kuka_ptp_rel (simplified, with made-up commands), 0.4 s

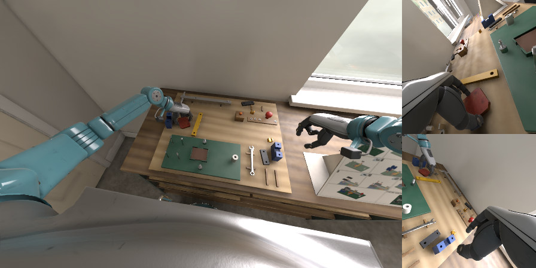R joints 16 65 -10 134 57 -73 25, 411 -290 199, 0 0 -100, 94 35 0, 19, tips 15 23 124, 15 71 126, 7 43 74. L joints 47 32 -49 74 72 -56 -39, 543 173 27, 0 0 -100, -50 86 0, 33, tips 15 -13 124, 15 -78 125, 6 -44 65. Torso joints 326. Base. Camera 130 11 587, 53 9 -84, 17 -99 0

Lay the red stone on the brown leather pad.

R: PTP_REL {A1 -0.08, A2 0.03, A3 0.04, A4 0.02, A5 -0.01, A6 0.05, A7 0.01}
R: GRIP(19.3)
L: PTP_REL {A1 2.43, A2 3.10, A3 1.19, A4 8.38, A5 -1.07, A6 -5.06, A7 8.03}
L: GRIP(17.9)
L: SET_middle({middle_x 0.0, middle_y -1.0, middle_z -2.0})
